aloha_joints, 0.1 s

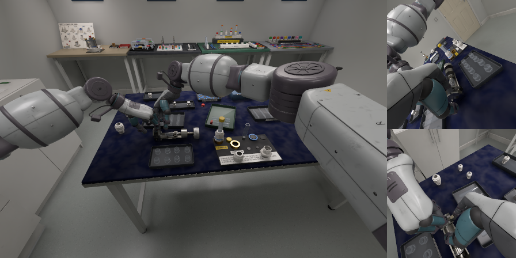R joints 125 9 -101 56 122 -73 9, 803 130 64, -67 0 -74, 57 65 -51, 24, tips 21 30 153, 21 94 155, 8 54 93. L joints 98 52 -62 95 103 -62 -57, 777 184 62, 19 -11 -98, -5 99 -12, 16, tips 21 -31 154, 23 -81 154, 8 -54 93. Torso joints 306. Base. Head -1 40. Camera 251 -3 506, 76 -2 -64, -2 -100 0
[1.702, 0.906, -1.078, 1.661, 1.793, -1.080, -1.001, 0.13, 0.021, -0.031, 0.154, 0.023, -0.081, 0.154, 0.008, -0.054, 0.093, 2.179, 0.157, -1.771, 0.976, 2.129, -1.271, 0.157, 0.20, 0.021, 0.030, 0.153, 0.021, 0.094, 0.155, 0.008, 0.054, 0.093, 0.306, 0.000, 0.000, 0.000, -0.023, 0.703]

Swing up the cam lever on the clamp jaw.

[1.699, 0.885, -1.104, 1.629, 1.760, -1.086, -1.000, 0.18, 0.021, -0.031, 0.154, 0.021, -0.092, 0.157, 0.008, -0.054, 0.093, 2.181, 0.155, -1.761, 0.965, 2.133, -1.281, 0.145, 0.07, 0.022, 0.030, 0.153, 0.023, 0.079, 0.153, 0.009, 0.055, 0.093, 0.306, 0.000, 0.000, 0.000, -0.026, 0.704]
